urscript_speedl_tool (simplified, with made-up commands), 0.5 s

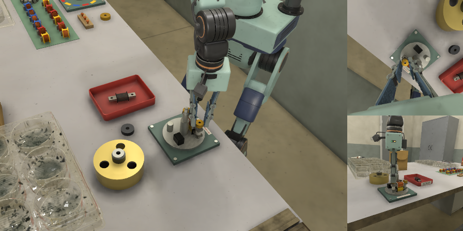R 106 660 649, 0 100 1, -100 0 2, 21. Base. Camera 755, 4 71 70, 100 -5 0

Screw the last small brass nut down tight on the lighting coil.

speedl(in_tool([0.000, -0.001, 0.011, -0.01, 0.00, 0.42]), a=5)
rq_move(232)
set_base([0.000, 0.000, 0.000])
